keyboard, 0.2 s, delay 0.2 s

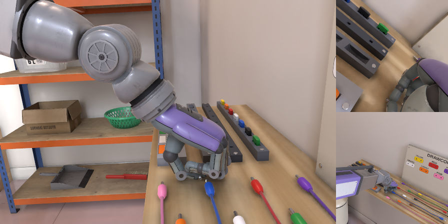R 38 216 358, 0 100 0, 100 0 -1, 0, tips 17 40 104, 20 54 103, 6 36 87, -9 31 78, -18 32 70. Base. Camera 212, -1 28 96, 100 5 0

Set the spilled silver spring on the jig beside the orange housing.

> f1 w1 thumb 0 -1 -1 index 0 -2 -2 middle 0 -1 -3 ring 0 -1 -4 little 1 -1 -3
